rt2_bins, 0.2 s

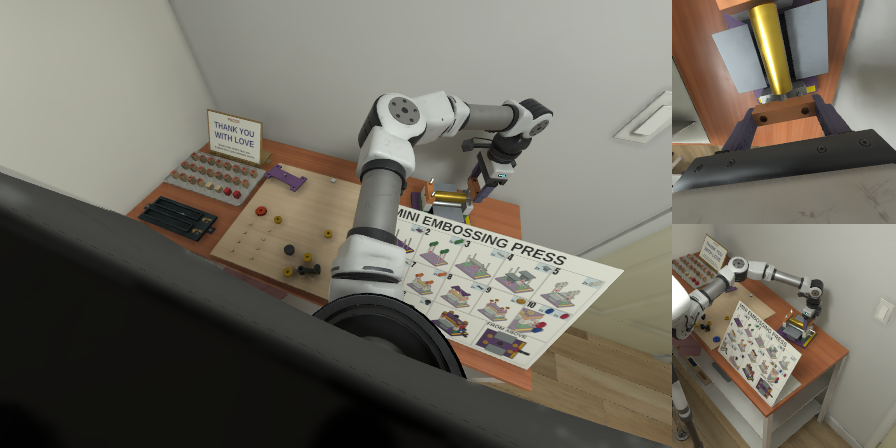R 834 -187 129, 0 1 -100, 97 25 0, 75. Base. Head 22 56. Camera 236 27 642, 52 21 -83, 37 -93 0

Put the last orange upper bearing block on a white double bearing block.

0 128 128 125 128 128 128 112 128 128 128 128 128
